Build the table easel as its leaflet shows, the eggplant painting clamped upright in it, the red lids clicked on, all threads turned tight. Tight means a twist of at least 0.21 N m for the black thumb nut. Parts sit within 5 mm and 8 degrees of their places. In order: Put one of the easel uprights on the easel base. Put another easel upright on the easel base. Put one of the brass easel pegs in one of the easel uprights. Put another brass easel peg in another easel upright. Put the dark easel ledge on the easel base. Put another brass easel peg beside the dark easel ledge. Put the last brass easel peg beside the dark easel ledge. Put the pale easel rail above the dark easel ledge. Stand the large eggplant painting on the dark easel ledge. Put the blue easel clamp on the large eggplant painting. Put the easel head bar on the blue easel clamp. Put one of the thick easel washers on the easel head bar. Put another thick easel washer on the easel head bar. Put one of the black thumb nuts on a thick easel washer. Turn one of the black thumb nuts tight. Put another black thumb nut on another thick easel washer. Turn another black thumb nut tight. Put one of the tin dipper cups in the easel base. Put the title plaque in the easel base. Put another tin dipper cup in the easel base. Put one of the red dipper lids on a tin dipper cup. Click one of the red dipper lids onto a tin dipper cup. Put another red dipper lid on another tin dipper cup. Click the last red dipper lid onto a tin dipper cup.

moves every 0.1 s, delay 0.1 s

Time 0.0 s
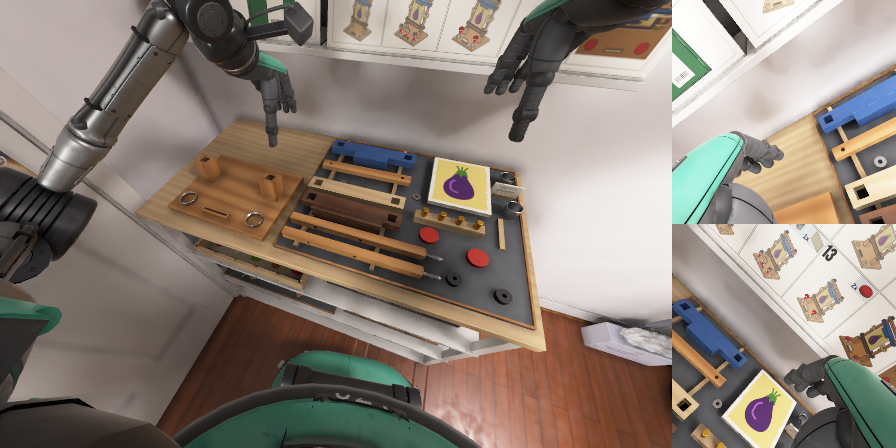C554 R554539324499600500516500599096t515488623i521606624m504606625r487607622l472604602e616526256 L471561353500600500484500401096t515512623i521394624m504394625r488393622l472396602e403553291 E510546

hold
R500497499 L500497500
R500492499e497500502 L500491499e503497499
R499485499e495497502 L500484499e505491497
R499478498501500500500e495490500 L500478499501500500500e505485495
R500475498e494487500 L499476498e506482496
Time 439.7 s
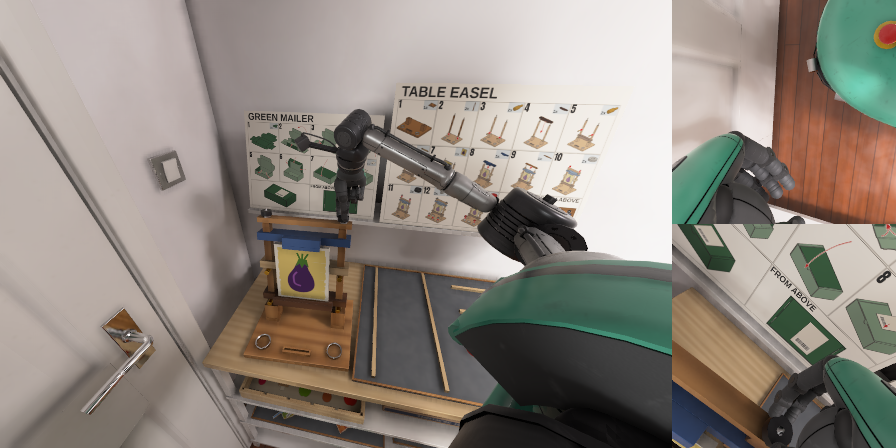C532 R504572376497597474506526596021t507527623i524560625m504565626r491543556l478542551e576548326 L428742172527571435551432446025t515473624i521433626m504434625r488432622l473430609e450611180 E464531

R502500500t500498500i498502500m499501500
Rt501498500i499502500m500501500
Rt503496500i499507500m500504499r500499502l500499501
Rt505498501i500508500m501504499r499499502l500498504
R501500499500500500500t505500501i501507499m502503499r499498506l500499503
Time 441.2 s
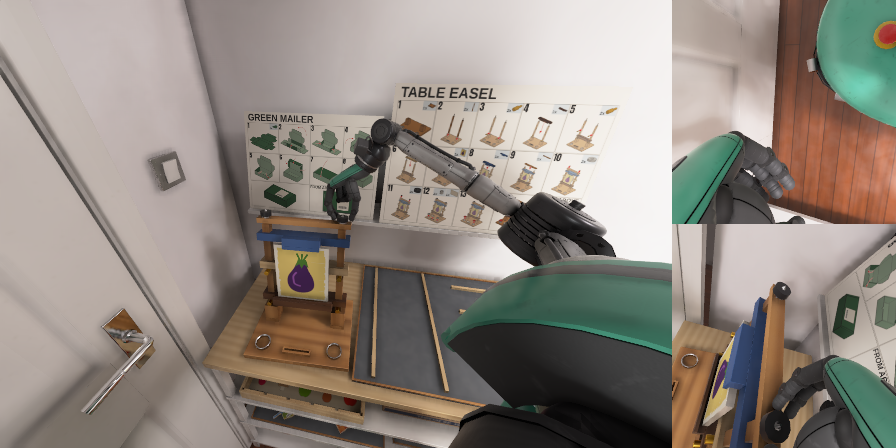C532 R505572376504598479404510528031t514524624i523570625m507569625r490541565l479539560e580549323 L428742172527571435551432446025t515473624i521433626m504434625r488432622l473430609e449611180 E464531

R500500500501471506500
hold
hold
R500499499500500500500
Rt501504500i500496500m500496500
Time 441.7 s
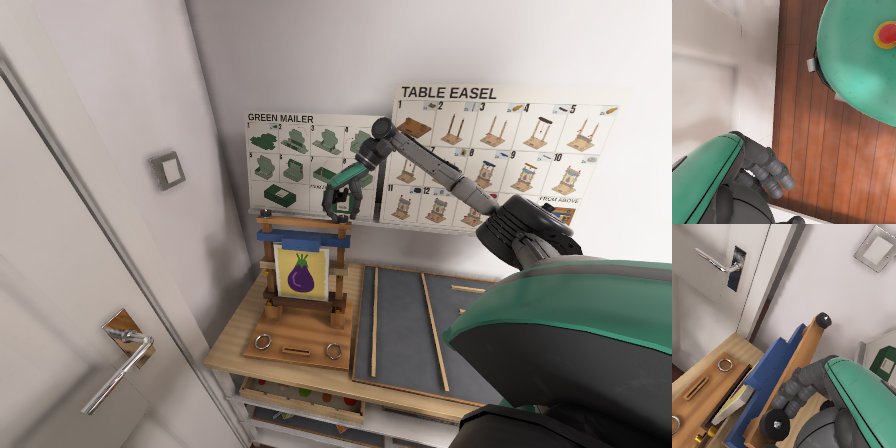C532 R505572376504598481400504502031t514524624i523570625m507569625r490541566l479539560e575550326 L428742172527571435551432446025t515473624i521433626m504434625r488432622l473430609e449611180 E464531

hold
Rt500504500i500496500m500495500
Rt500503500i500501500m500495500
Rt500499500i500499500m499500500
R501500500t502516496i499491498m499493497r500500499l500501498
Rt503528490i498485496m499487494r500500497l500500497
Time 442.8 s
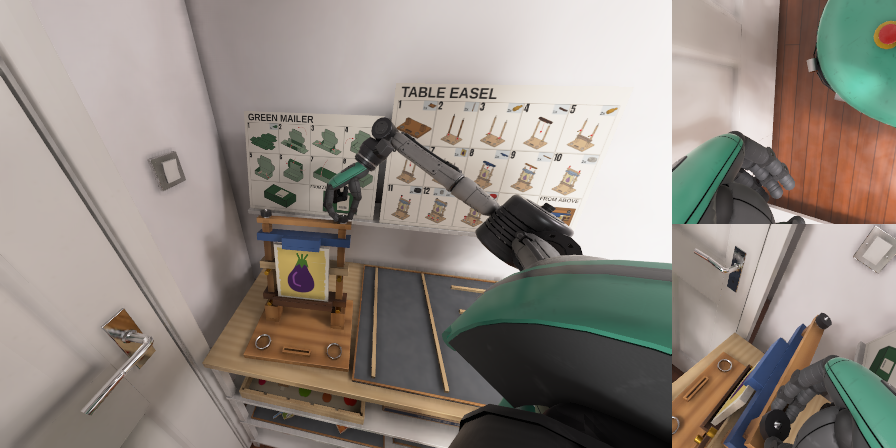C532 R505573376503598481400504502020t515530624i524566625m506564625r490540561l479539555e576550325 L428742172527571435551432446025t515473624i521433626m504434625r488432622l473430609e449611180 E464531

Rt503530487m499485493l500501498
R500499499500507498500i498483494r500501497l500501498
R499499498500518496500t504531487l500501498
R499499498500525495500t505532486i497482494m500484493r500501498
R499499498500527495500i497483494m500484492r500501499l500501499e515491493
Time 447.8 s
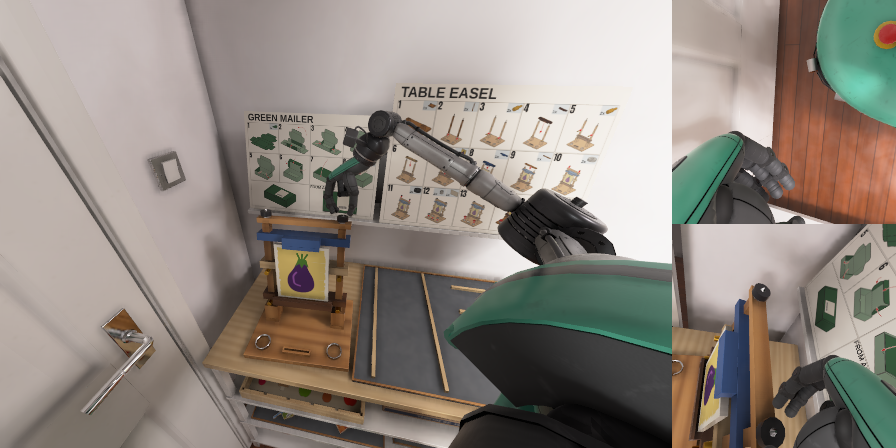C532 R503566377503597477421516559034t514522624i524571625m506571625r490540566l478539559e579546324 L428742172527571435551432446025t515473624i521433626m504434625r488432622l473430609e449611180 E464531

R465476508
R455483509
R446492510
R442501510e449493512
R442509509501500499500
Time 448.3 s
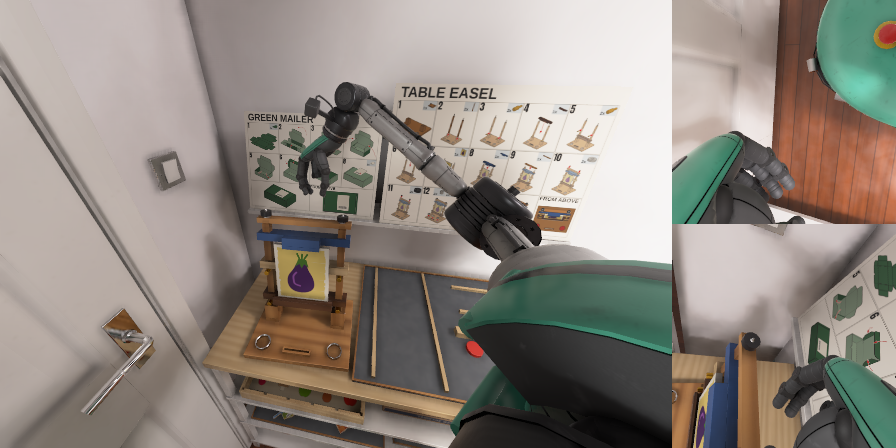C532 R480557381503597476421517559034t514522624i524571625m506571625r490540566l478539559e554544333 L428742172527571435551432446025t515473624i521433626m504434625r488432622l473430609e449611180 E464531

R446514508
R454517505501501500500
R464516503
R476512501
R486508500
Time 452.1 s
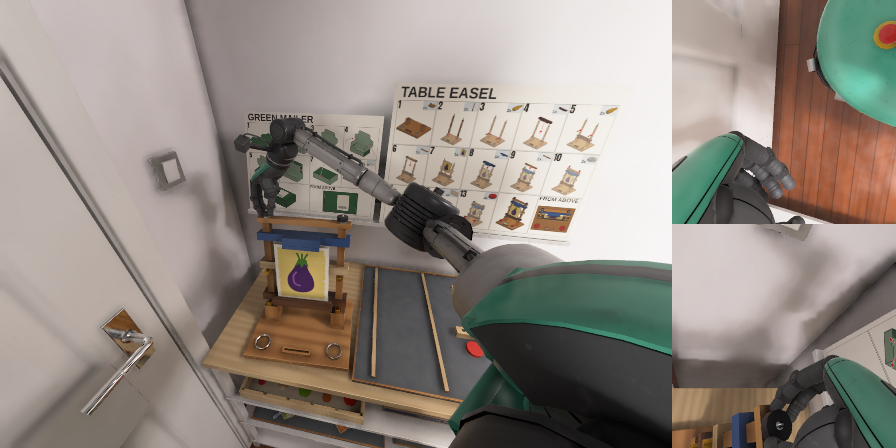C532 R453573382502597477429518569020t514530624i525564625m507565625r490541557l479540552e536548333 L428742172527571435551432446025t515473624i521433626m504434625r488432622l473430609e449611180 E464531

R500499500500526495500t507534485i496483494m499484493r500501499l500501499
R500499500500516497500t511531487i496486494m500485493
Rt514534485i496484494m499482492r499501499l500501499
Rt516538482i496483493m499480491
Rt517540480i495482492m499479490r499501499
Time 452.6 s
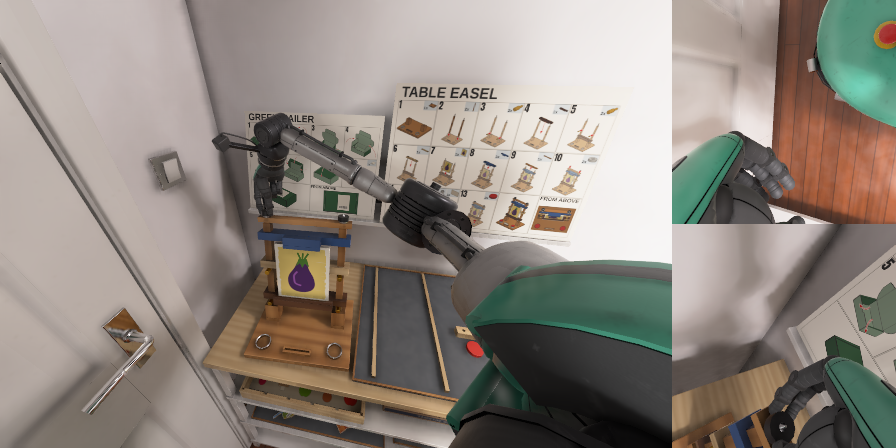C532 R452573382501597476453521586018t507531623i525562625m506566625r490542556l478542551e535546333 L428742172527571435551432446025t515473624i521433626m504434625r488432622l473430609e450611180 E464531

R501499501500503499500i495481492
R501499501499512497500t518539480r500501500
R501499500499520496500t519540479
R501499500500516497500
hold
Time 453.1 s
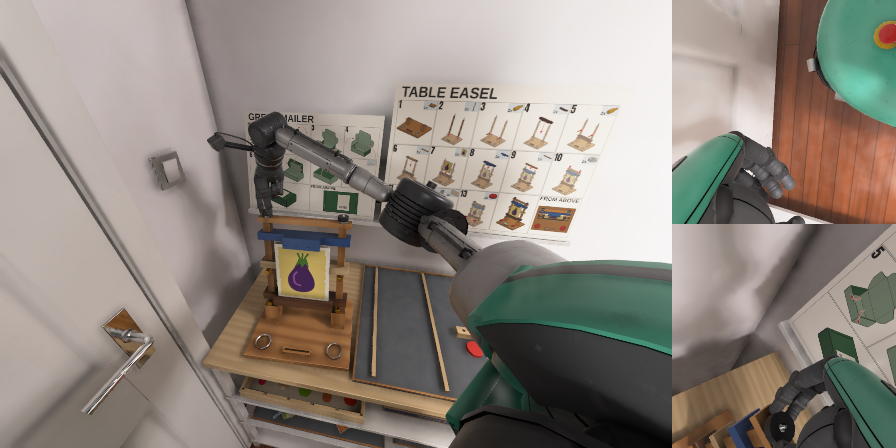C532 R452573382499597476470523593018t506532623i524563625m505565624r490543556l478542551e533546333 L428742172527571435551432446025t515473624i521433626m504434625r488432622l473430609e450611180 E464531

R501499500500502499500t522540479i496480492
hold
Rt517531487i497484494m500485493
Rt507511497i499495498m500495498
Rt500499500i500501500m500501500
Rt500499500m499501500
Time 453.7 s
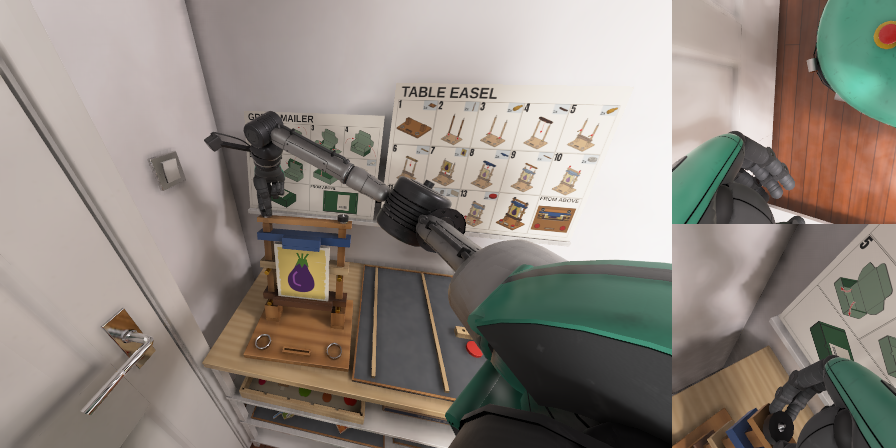C532 R452573382499597476472523593020t505530623i525564625m506566625r490543556l478542551e533545333 L428742172527571435551432446025t515473624i521433626m504434625r488432622l473430609e450611180 E464531

Rt500499500i499502500m499502500
R500499499t501498500i500502500m500502500
Rt502493500i500505500m500505500r500499501l500499501
Rt506492501i499507500m501505500r500499502
Rt507495501i499505500r500498506l501498505
Rt506498501i499501500m501500501r500499504l501499503
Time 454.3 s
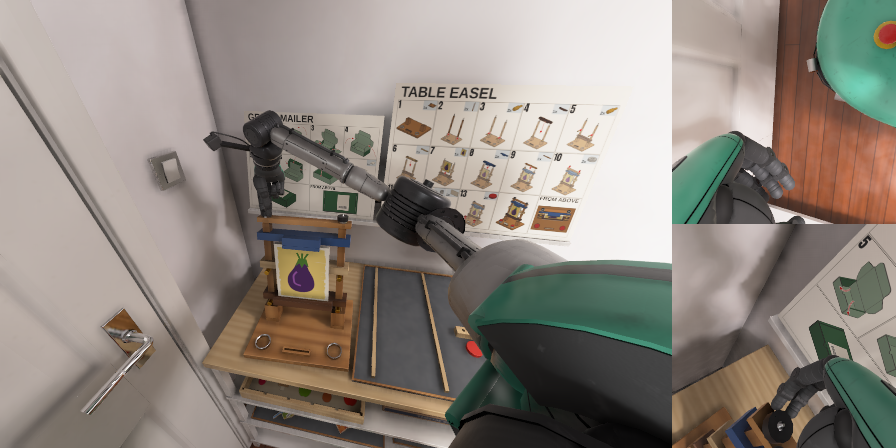C532 R452573382500597476473523593034t509523624i524571625m506572625r490542557l478541552e532545333 L428742172527571435551432446025t515473624i521433626m504434625r488432622l473430609e450611180 E464531

Rt504500500i500499500r500499507l501499506
hold
Rr500499503
Rr500500502l500500502
Rr500500501
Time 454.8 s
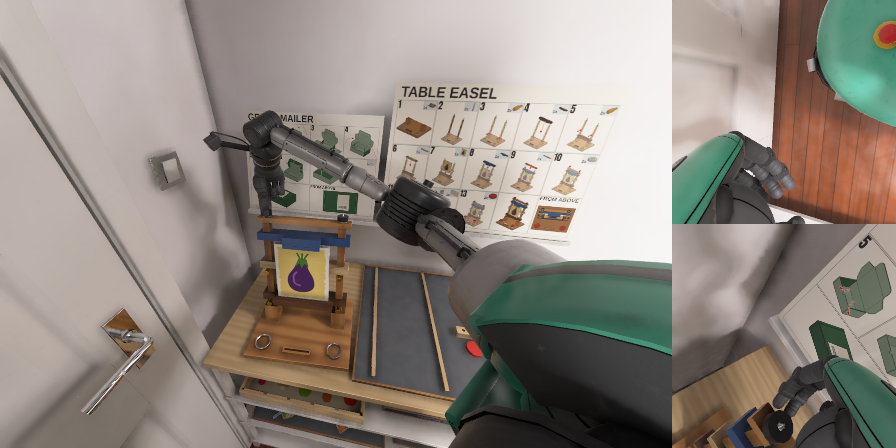C532 R452573382500597476473523593034t514522624i524571625m507571626r490540566l478539560e532545333 L428742172527571435551432446025t515473624i521433626m504434625r488432622l473430609e450611180 E464531

hold
Re497505499
Re493514497
Re491517496
Re490518495
R500499500e488516495
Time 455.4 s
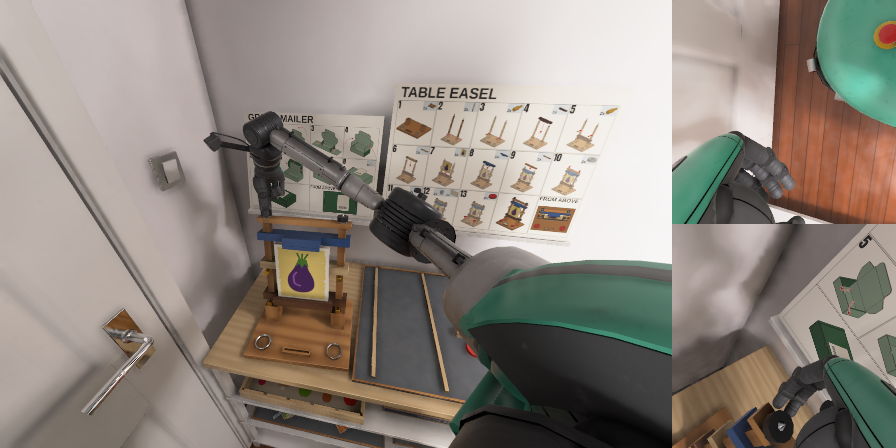C532 R452573382499597476473523593034t514522624i524571625m507571626r490540566l478539560e529552331 L428742172527571435551432446025t515473624i521433626m504434625r488432622l473430609e449611180 E464531

Re487515494
hold
Re496504498
hold
hold
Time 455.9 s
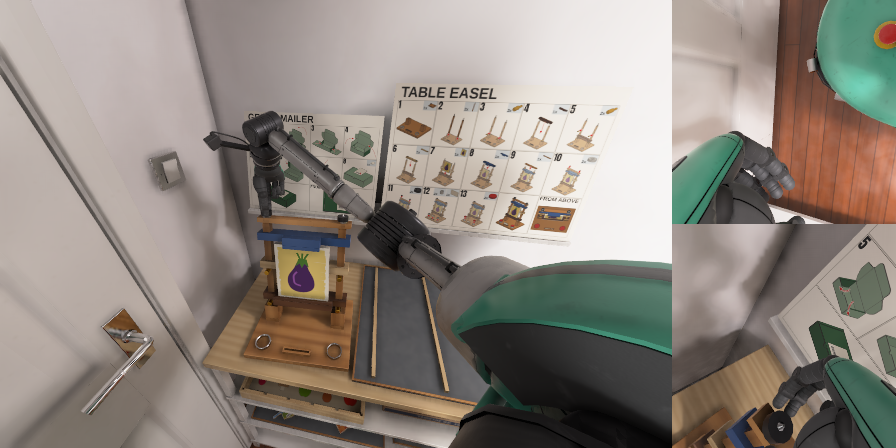C532 R452573382500597476473523593034t514522624i524571625m507571626r490540566l478539560e525556329 L428742172527571435551432446025t515473624i521433626m504434625r488432622l473430609e450611180 E464531

hold
R500497500t501496500i500505500m500505499
R501494501t501493500i500507500m500507499
R503488503500501501500m500506500
R506482504500502502500
R515476504501504504500
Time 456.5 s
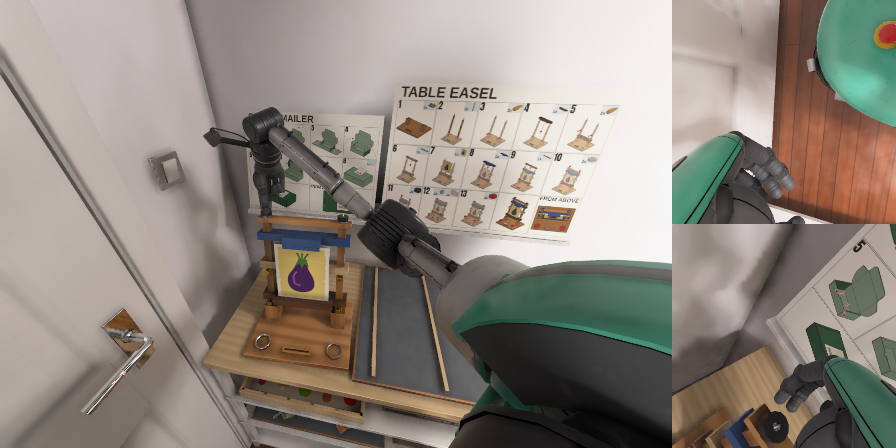C532 R453569383499597476474523594047t515516624i524578625m507578625r490540566l478539560e525554330 L428742172527571435551432446025t515473624i521433626m504434625r488432622l473430609e450611180 E464531

R525473504501507507500
R539475502502510510500
R549479500502513512500
R556487496502515512500
R559495493502516510500
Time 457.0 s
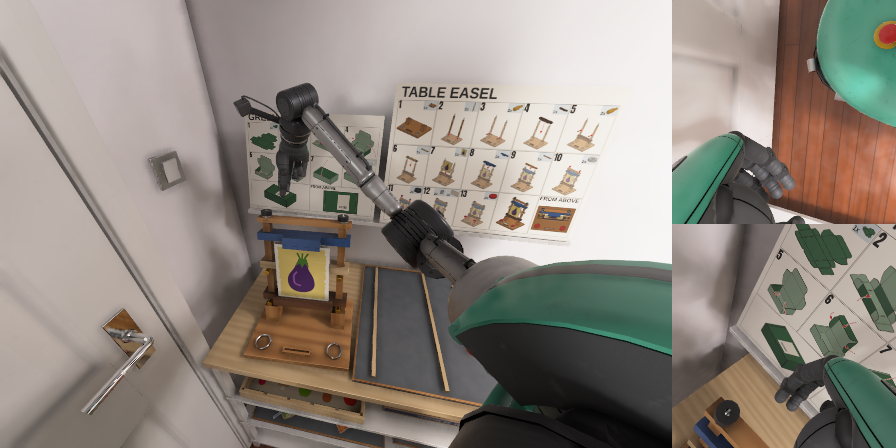C532 R471557384478596481488516598048t515515624i524578625m507578625r490540566l478539560e544560331 L428742172527571435551432446025t515473624i521433626m504434625r488432622l473430609e450611180 E464531

R559504490501516508500e559517487
R558512488501517506500e565510482
R557520487500516503500e564507476
R555526486499515502500e558507471
R551529485499515501500e550508467
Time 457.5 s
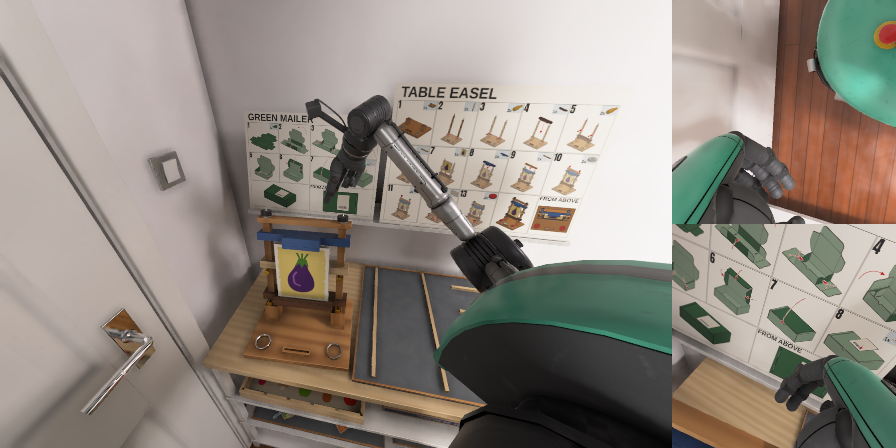C532 R502562379463593493516514598048t515515624i524578625m507578625r490540566l478539560e577566320 L428742172527571435551432446025t515473624i521433626m504434625r488432622l473430609e450611180 E464531

R548532484499515499500e540513465
R546534485498514498500e529520463
R546537485498514497500e519528461
R547538485498514497500
R547540485497514497500
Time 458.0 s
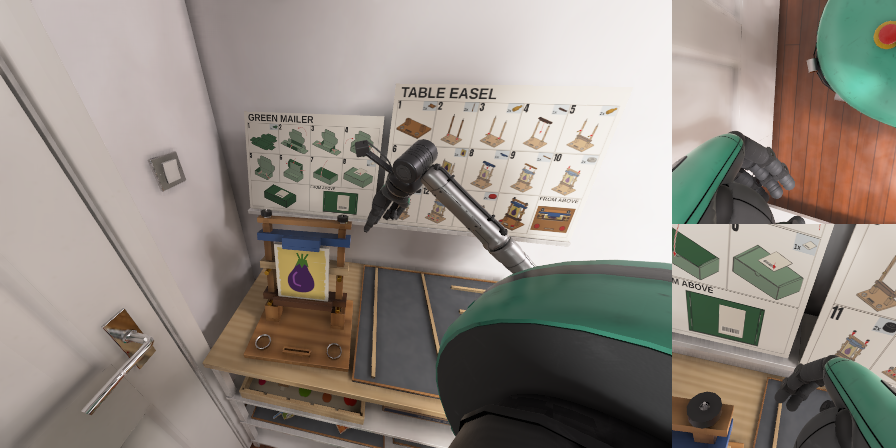C532 R528580371463593502542515590048t515515624i524578625m507578625r490540566l478539560e592579299 L428742172527571435551433446025t515473624i521433626m504434625r488432622l473430609e449611181 E464531

R547541486497514496500
R546541486497514495500
R546541486497514495500
R545542486497514495500
R546542487497514495500e505506462
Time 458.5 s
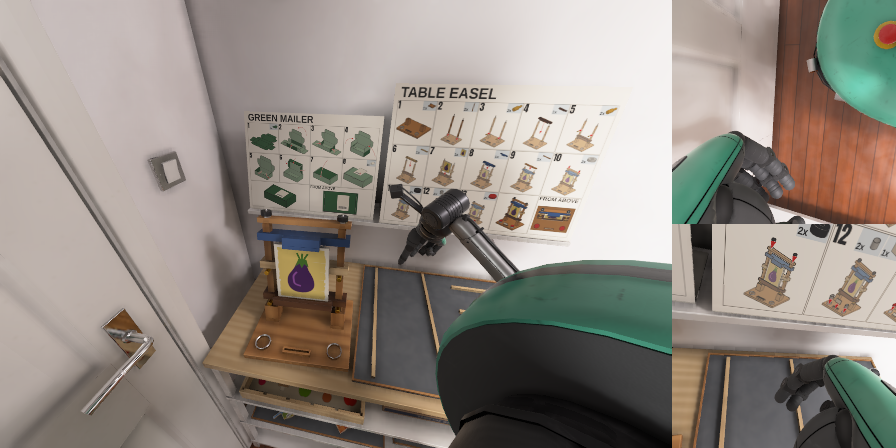C532 R553601364470595506564515575048t515515624i524578625m507578625r490540566l478539560e595590275 L428742172527571435551432446025t515473624i521433626m504434625r488432622l473430609e449611180 E464531

R546541488497513495500e505503466
R546540488497513495500e502502470
R546538489497514495500
R547537491497514495500e494505480
R548537492496513495500e493506485
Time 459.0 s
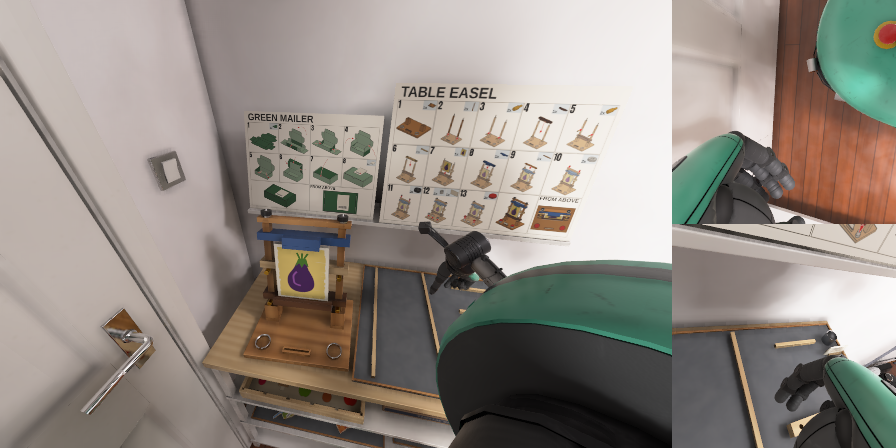C532 R578623357480598507582512556048t515515624i524578625m507578625r490540566l478539560e595591260 L428742172527571435551432446025t515473624i521433626m504434625r488432622l473430609e449611180 E464531

R549535492496513495500e496503490
R551533494497514495500e499501496
R552530496497514495500e500501502
R553526498497514495500e501500508
R555522501497514495500e502499514
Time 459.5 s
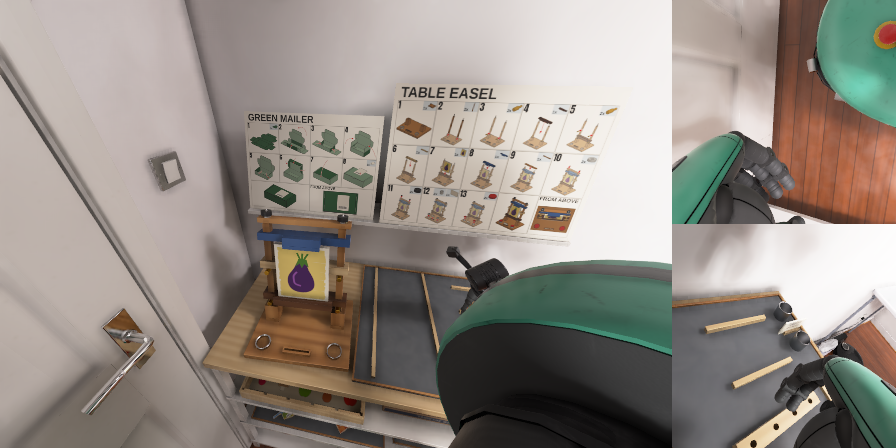C532 R606641354490599504594508533048t515515624i524578625m507578625r490540566l478539560e594592259 L428742172527571435551432446025t515473624i521433626m504434625r488432622l473430609e449611180 E464531

R557518504498514495500e502497520
R558512507498514496500e503495526
R558505510498514496500e504492531
R554501513499513497500e504489535
R549499515499511497500e503487537
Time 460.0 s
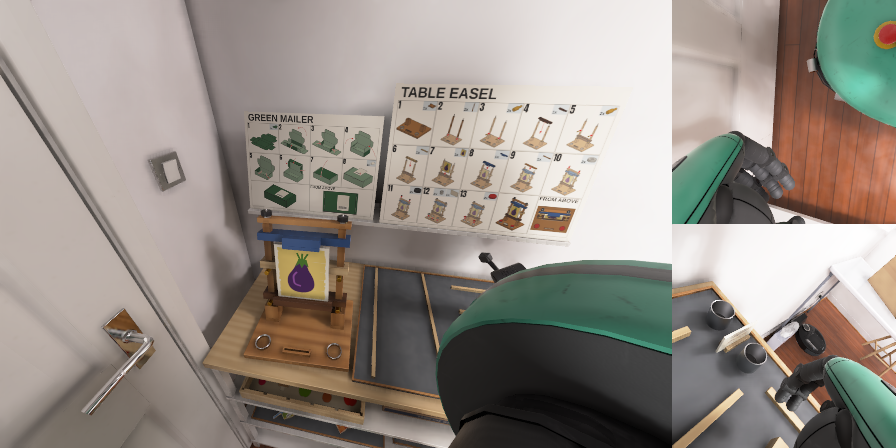C532 R638649357497600501600503507048t515515624i524578625m507578625r490540566l478539560e596589273 L428742172527571435551432446025t515473624i521433626m504434625r488432622l473430609e449611180 E464531

R539499515500508497500e501486535
R528500513500506498500e499488529
R517499509
R508501505
R503500503
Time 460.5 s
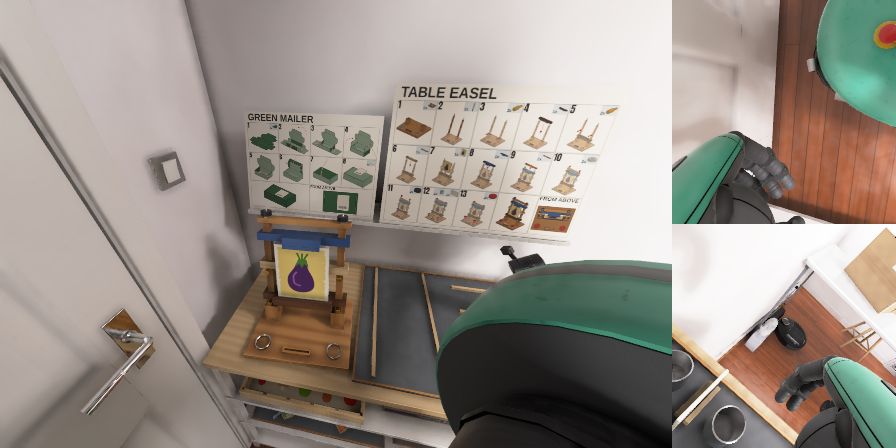C532 R654650362499600500600501495048t515515624i524578625m507578625r490540566l478539560e596583286 L428742172527571435551432446025t515473624i521433626m504434625r488432622l473430609e450611180 E464531

R501500501500501499500
hold
R499499501
R499499501
R498500503501498500500
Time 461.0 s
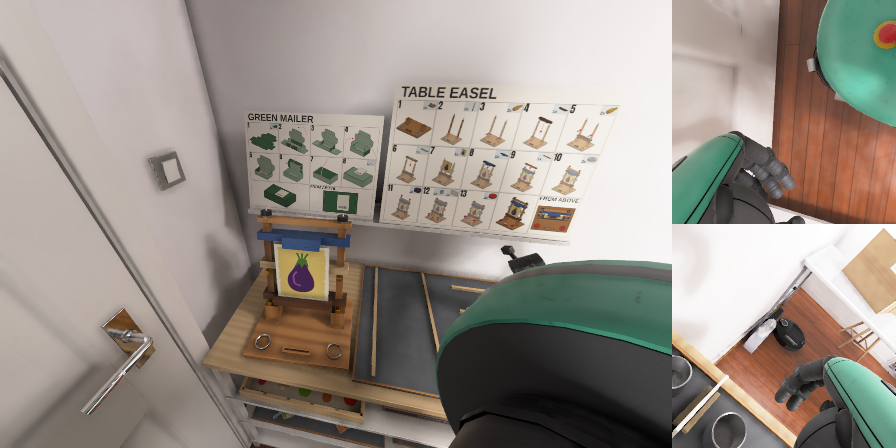C532 R654650363500600500600500495048t515515624i524578625m507578625r490540566l478539560e596583287 L428742172527571435551432446025t515473624i521433626m504434625r488432622l473430609e450611180 E464531

R497500505501496500500
R495500509500492499500
R494500512500489499500
R494500514500488500500
R494501514500488501500
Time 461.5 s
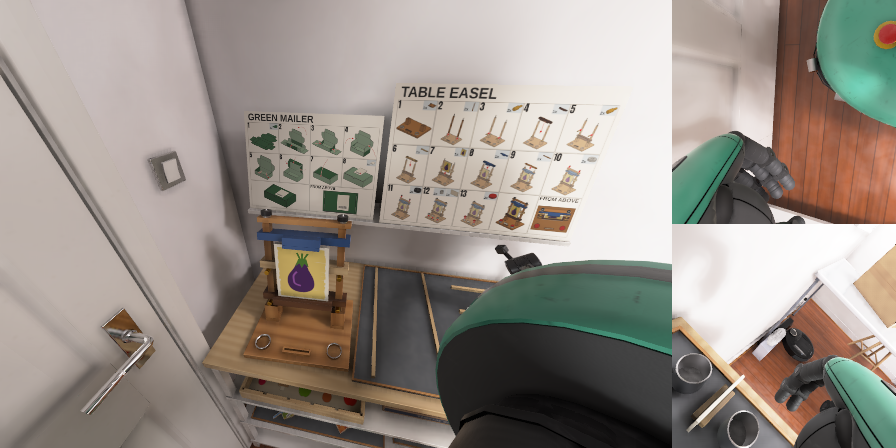C532 R652650367501600501600499508048t515515624i524578625m507578625r490540566l478539560e596583287 L428742172527571435551432446025t515473624i521433626m504434625r488432622l473430609e450611180 E464531

R495501511500490501500
R497501507500493501500
R499500503
hold
hold
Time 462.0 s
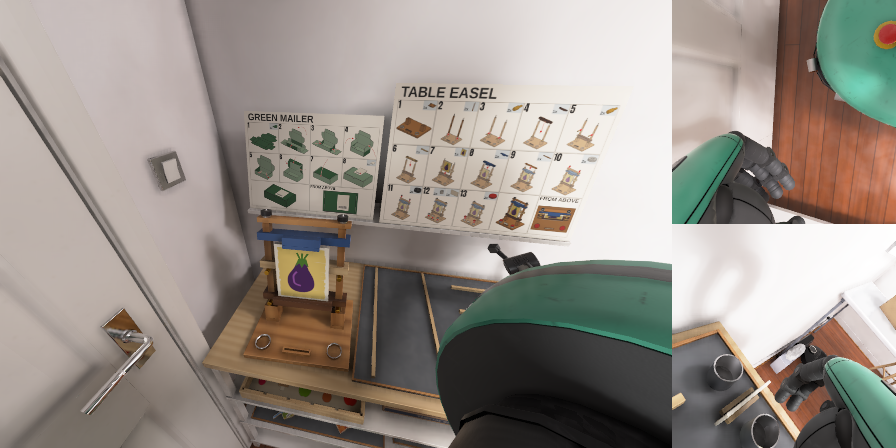C532 R650650372500600501598500521048t515515624i524578625m507578625r490540566l478539560e595583288 L428742172527571435551432446025t515473624i521433626m504434625r488432622l473430609e450611180 E464531

R500505499
R500512499499500500500
R501517499
R501518500
R500514500
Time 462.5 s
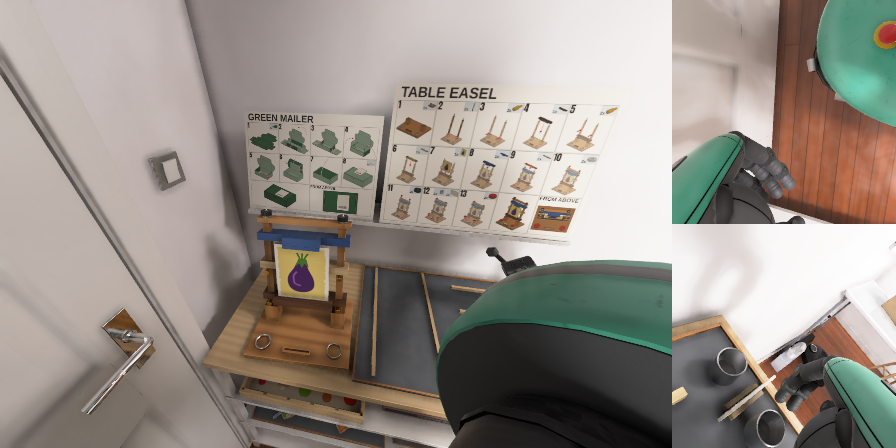C532 R650656371500600500598500521048t515515624i524578625m507578625r490540566l478539560e593584291 L428742172527571435551432446025t515473624i521433626m504434625r488432622l473430609e450611180 E464531

R500507500
R500503500
hold
hold
hold
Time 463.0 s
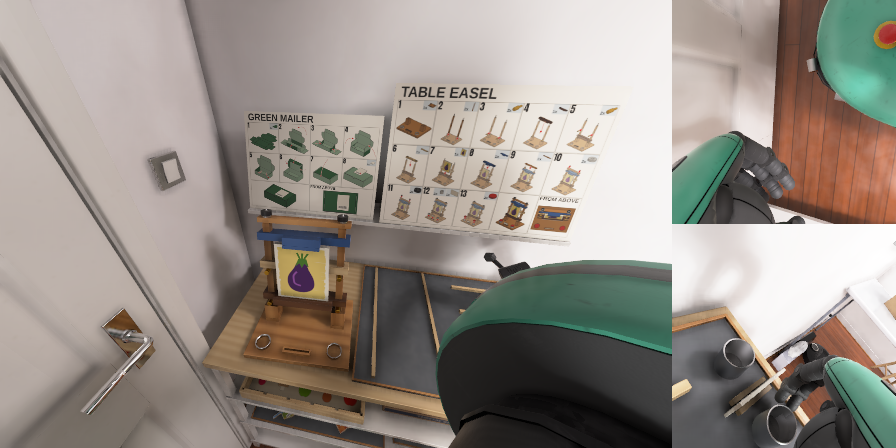C532 R650659371500600500598500521048t515515624i524578625m507578625r490540566l478539560e592584292 L428742172527571435551432446025t515473624i521433626m504434625r488432622l473430609e450611180 E464531

Rt500505500i500495500m500495500
hold
Rt500505500m500495500
Rt500504500i500496500m500495500
Ri500496500m500495500
Rt500503500i500496500m500495500
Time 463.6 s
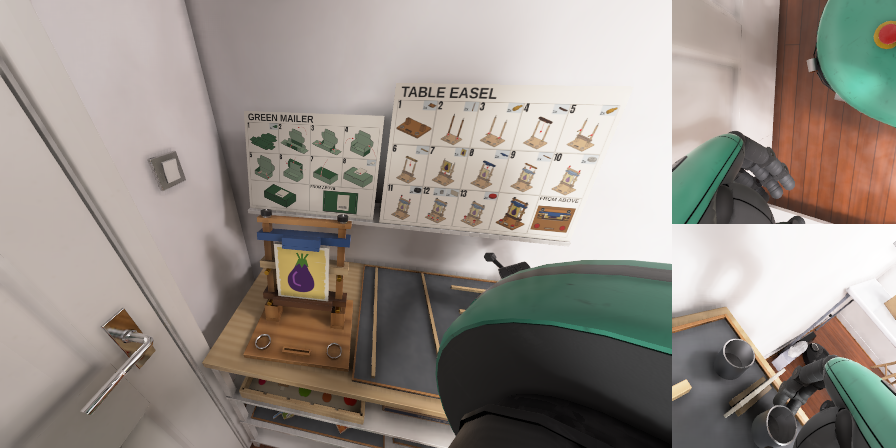C532 R650659371500600500598500521034t516522624i524571625m507570625r490540566l478539560e592584292 L428742172527571435551432446025t515473624i521433626m504434625r488432622l473430609e450611180 E464531

Rt499503500i500496500m500495500
Rt499498500i500496500m500499500
Rt499500500i500501500m500499499
Rt501506499i500499500m500497499r500500499l501500499
Rt502513498i499496499m499494498r500500497l501500497
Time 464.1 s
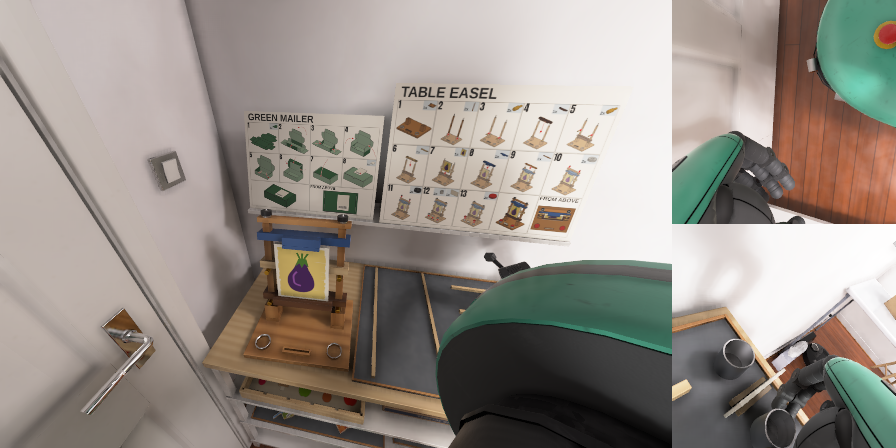C532 R650659371500600500598500521032t515522624i524569625m507568625r490540566l479539560e592584292 L428742172527571435551432446025t515473624i521433626m504434625r488432622l473430609e450611180 E464531

Rt501513498i499495499
Rt501512498i499494499m500493498r500500497l501500497
Rt500512498i499493499m500492498r500500497l501500498
Rt500512497i499493498l501500498
Rt500513497r500500497l500500498
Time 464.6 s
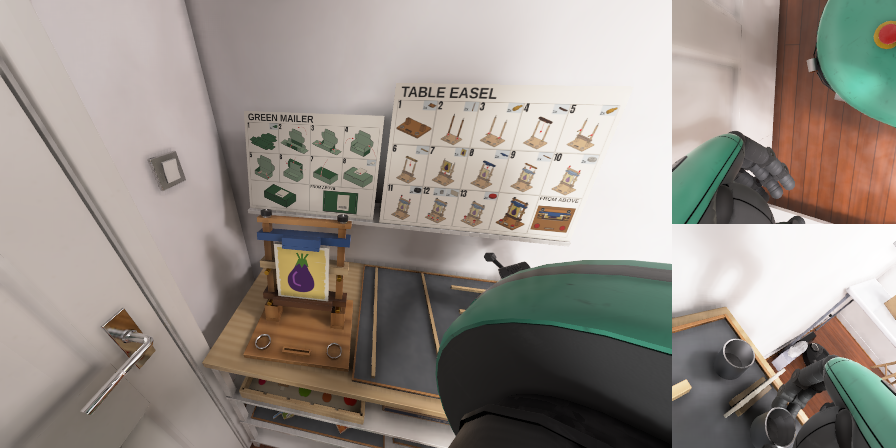C532 R650659371500600500598500521029t515523624i523567625m506567626r490540561l479539555e592584292 L428742172527571435551432446025t515473624i521433626m504434625r488432622l473430609e450611180 E464531

Rl500500498
R500498500t501514497r500501497l500500498
R500496500l500501498
R498492499r500501498
R493488499500499500500
R485485499499497499500
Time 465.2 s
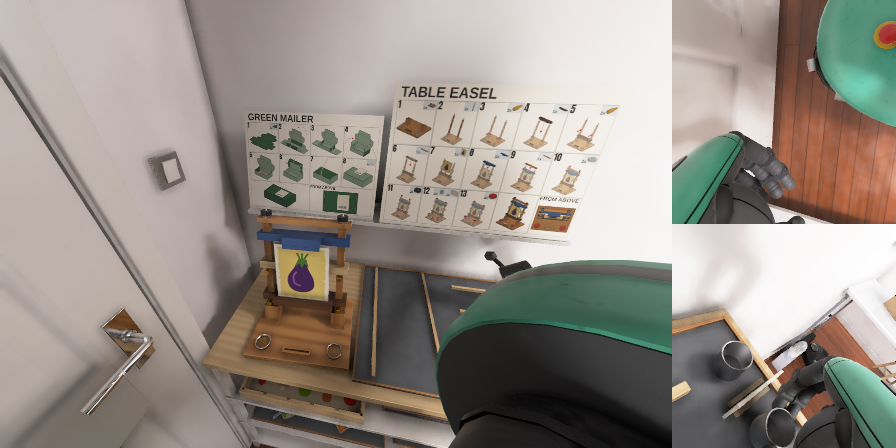C532 R650657371500600500598500521029t515523624i523567625m506567626r490541557l479540552e594584289 L428742172527571435551432446025t515473624i521433626m504434625r488432622l473430609e450611180 E464531

R475483498498495499500t500514497r499501499l500501499
R463484496498492499500
R452488494498490498500e505507473
R445490492497489498500r500501499e503506475
R441492491496488499500e500506479
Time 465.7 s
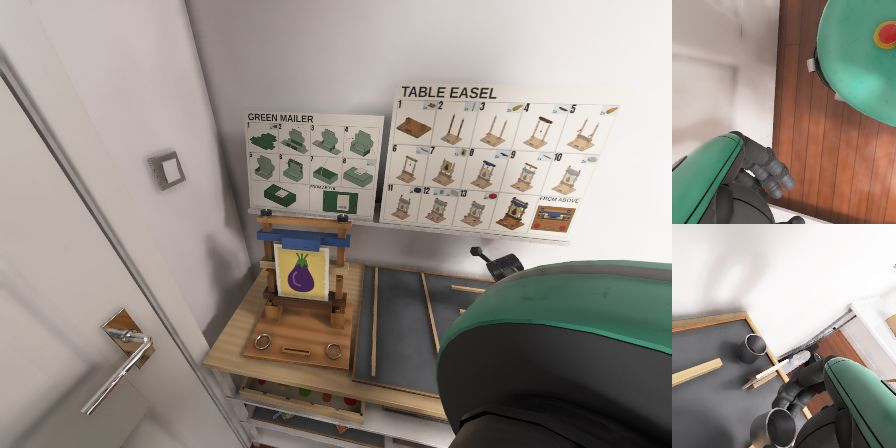C532 R631649369504600497594498534029t515523624i523567625m506567626r490542556l478541551e596588276 L428742172527571435551433446025t515473624i521433626m504434625r488432622l473430609e450611180 E464531

R440493490497488499500e499506482
R439493488497488500500e499505485
R439494487497488500500e498504488
R440494486497488500500e498503491
R440494486498488500500e497504494
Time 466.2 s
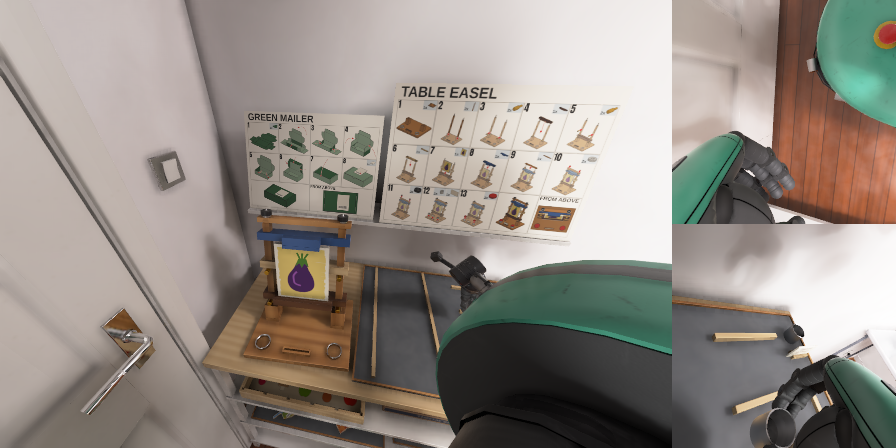C532 R599645362507600493584498554029t515523624i523567625m506567626r490542556l478541551e595590269 L428742172527571435551432446025t515473624i521433626m504434625r488432622l473430609e449611180 E464531

R440494485498488501500e497504497
R440495484498488501500e496504500
R441495484498488501500e494505503
R441495484498489501500e492506506
R441496484498489501500e490507509
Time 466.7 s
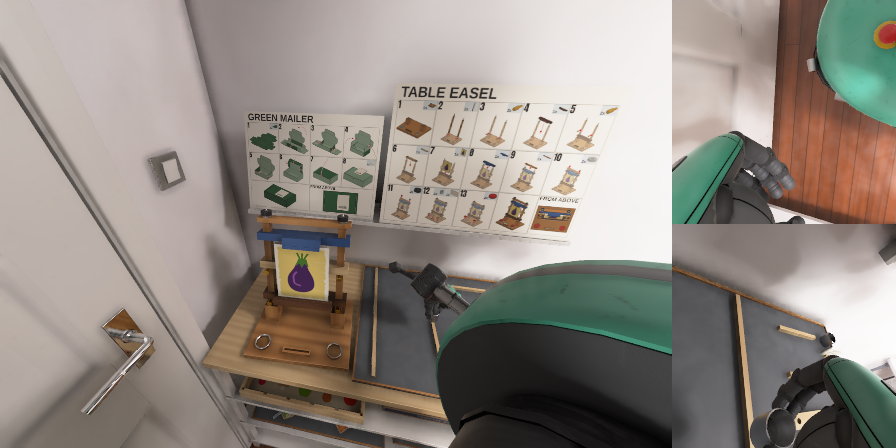C532 R567642354509599492570500571029t515523624i523567625m506567626r490542556l478541551e593593269 L428742172527571435551432446025t515473624i521433626m504434625r488432622l473430609e449611180 E464531

R441496484498488502500e488508511
R441496484498488502500e486510512
R441497484499488502500e483511514
R441498484499488502500e479512514
R441498484499488502500e476513514
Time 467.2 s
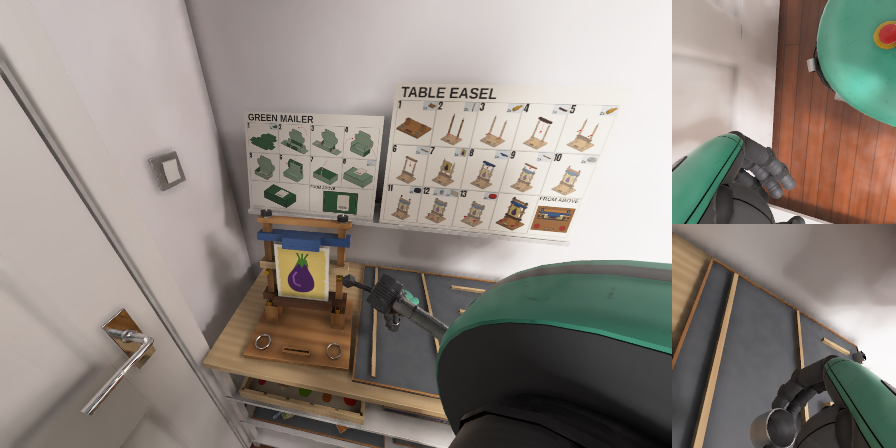C532 R535640345509599492553503585029t515523624i523567625m506567626r490542556l478541551e584598276 L428742172527571435551432446025t515473624i521433626m504434625r488432622l473430609e449611180 E464531

R441498485499488502500
R441499487499487502500
R441499488500487503500
R441501489500486503500
R441502490500486503500
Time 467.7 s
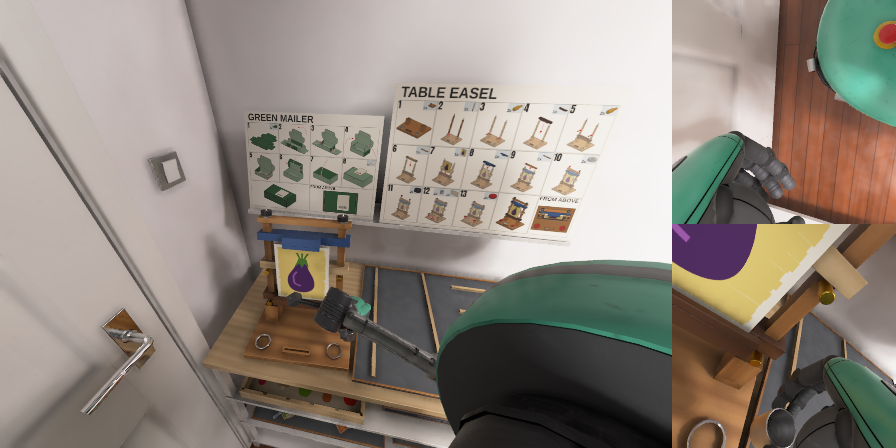C532 R503639337507599493531505595029t515523624i523567625m506567626r490542556l478541551e567605282 L428742172527571435551432446025t515473624i521433626m504434625r488432622l473430609e450611180 E464531

R440503493500485503500e465506512
R440504497501485503500e465503513
R441506501501484503500
R442508506501483504500
R446511510502483504500
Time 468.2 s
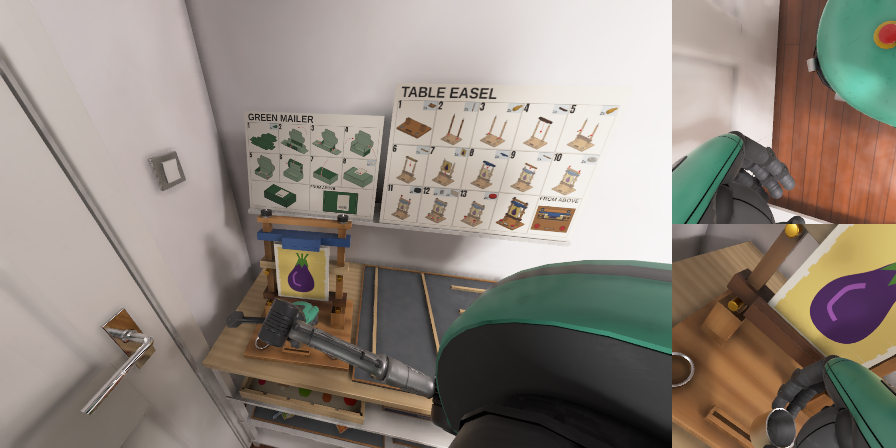C532 R470641335505600496503504600029t515523624i523567625m506567626r490542556l478541551e547607289 L428742172527571435551432446025t515473624i521433626m504434625r488432622l473430609e450611180 E464531

R453513513502484503500
R463514513502487503500
R473514512501490503500
R484512509501493502500
R493508505
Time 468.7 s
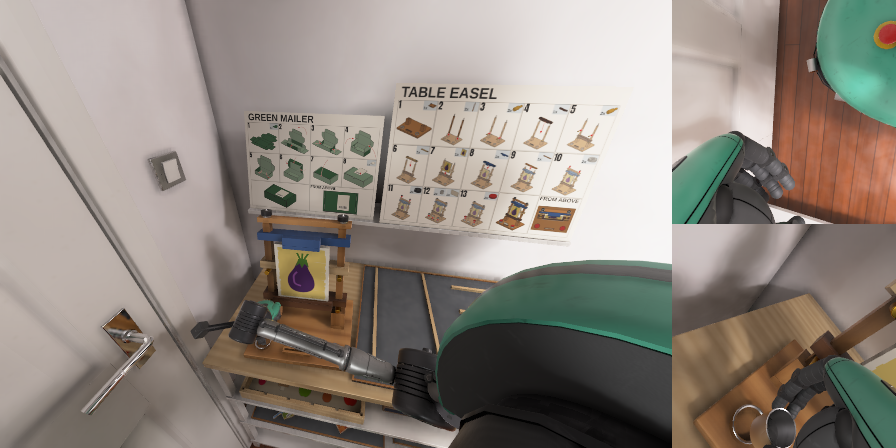C532 R449648341501600499478501598029t515523624i523567625m506567626r490542556l478541551e536605293 L428742172527571435551432446025t515473624i521433626m504434625r488432622l473430609e450611180 E464531

R499505502
R500502501500500501500
R501501500
hold
hold
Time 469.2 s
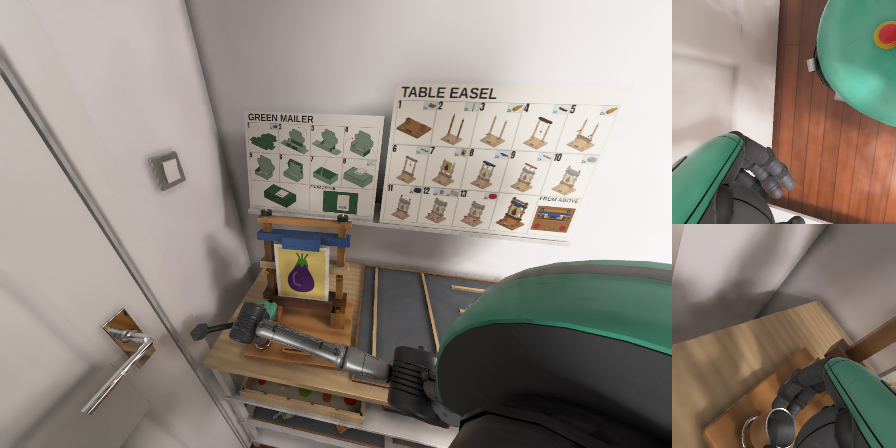C532 R448650342500600500476500597029t515523624i523567625m506567626r490542556l478541551e536605292 L428742172527571435551432446025t515473624i521433626m504434625r488432622l473430609e450611180 E464531

R500502501500500499500
R500504501
R500506500499500498500
R500507500499500498500
R499508500
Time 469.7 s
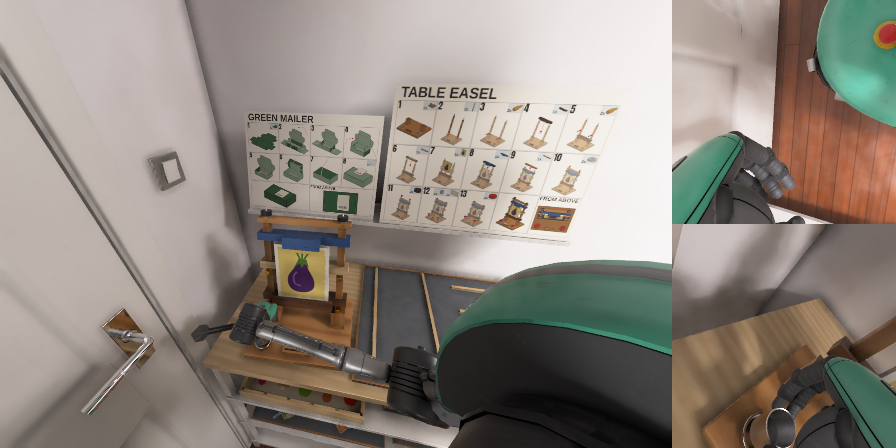C532 R448652342503600499476502597029t515523624i523567625m506567626r490542556l478541551e535605292 L428742172527571435551432446025t515473624i521433626m504434625r488432622l473430609e450611180 E464531

R499508500500500499500
R500507500
R500504500
R500502499t501515497i500495499m500492497
hold
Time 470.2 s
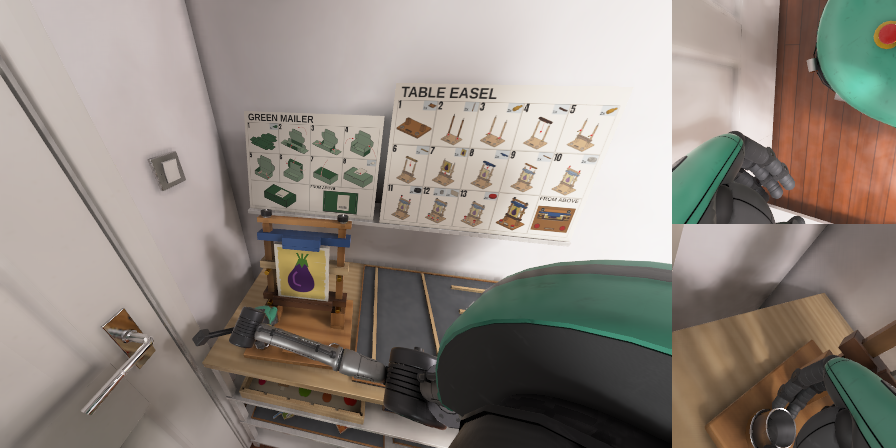C532 R448656342504600499477502597029t515523624i523567625m506567626r490542556l478541551e534605292 L428742172527571435551432446025t515473624i521433626m504434625r488432622l473430609e450611180 E464531

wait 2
Rt500507499i499497500m500496499
Rt500499500i499500500m500499500
Ri500501500m500501500
Rt500499500i500502500m500502500
Rt500498500i500502500m500502500
Rt500497500i500503500m500503500
Rt500494500i500507500m500509500r500500503l500500502
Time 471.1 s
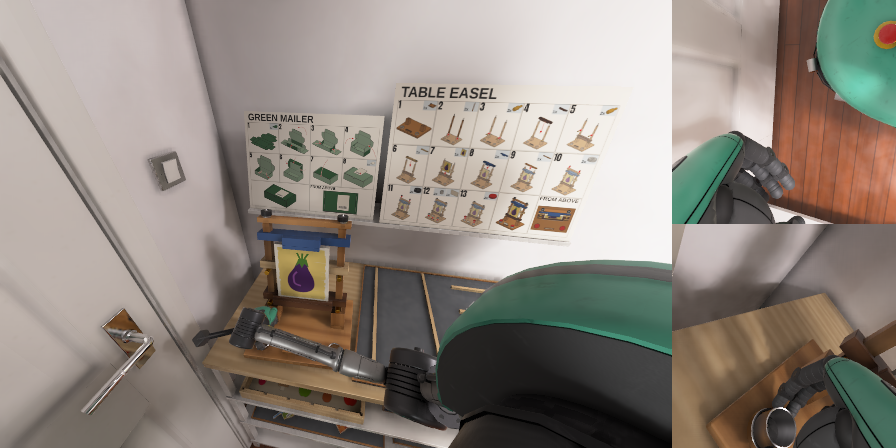C532 R448656342504600499477502597035t515520625i524571625m506570626r490542556l478541551e534605292 L428742172527571435551432446025t515473624i521433626m504434625r488432622l473430609e450611180 E464531

Rt500496500r500499504l500499503
Rr500497504l501498506
Rm500501499r500499505
Rl500500503
Rr500500504l500500502
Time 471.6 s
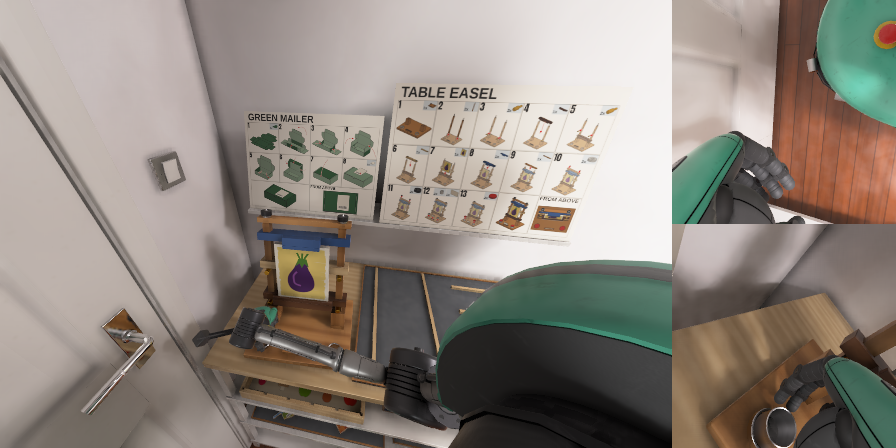C532 R448656342504600499477502597046t515516625i524577625m506577625r490541563l479540557e534605292 L428742172527571435551432446025t515473624i521433626m504434625r488432622l473430609e450611180 E464531

Rr500500502l500500502
Rr500500502
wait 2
R500497500t500506500i500494500m500495500
R500493500t500512500i500489500m500489500
R502485500500501500500t500512500i500488500m500489500e503498505
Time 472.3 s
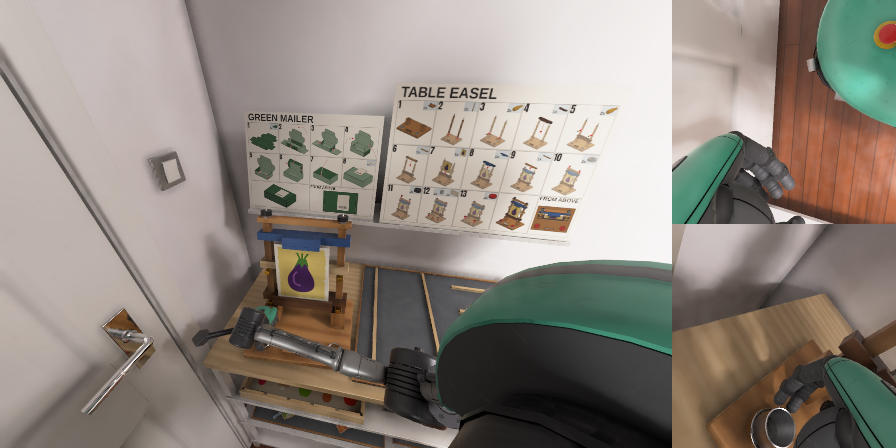C532 R448654342504600499476502597036t515522625i524571626m506572625r490541565l478539559e534605292 L428742172527571435551432446025t515473624i521433626m504434625r488432622l473430609e450611180 E464531

R505478498499502500500t500502500i500498500m500499500
R511469497498502501500t501507498i499498499m500500499r500500499l501500499
R519464496498504501500t501513496i499496498m500497498r500500497l501500497
R531463495497505500500t501514496i499494498m500495498
R542465495497506500500t501513497i499491498m500493498r500500497
